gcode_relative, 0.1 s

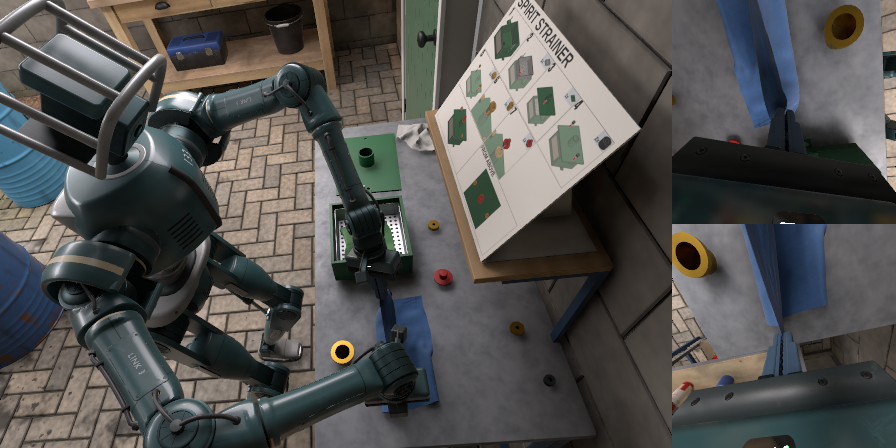R 549 -277 105, 1 5 -100, 98 17 2, 2. L 504 -46 105, 14 -24 -96, -94 28 -21, 2. Base. Camera 571 -500 928, -19 61 -77, 98 13 -13

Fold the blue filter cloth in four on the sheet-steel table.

T1 G91 G1 X4.4 Y1.3 Z-4.1 A0.3 B0.0 C-0.1 S0.0
T2 G91 G1 X4.9 Y0.3 Z-3.0 A1.6 B0.5 C0.0 S0.0
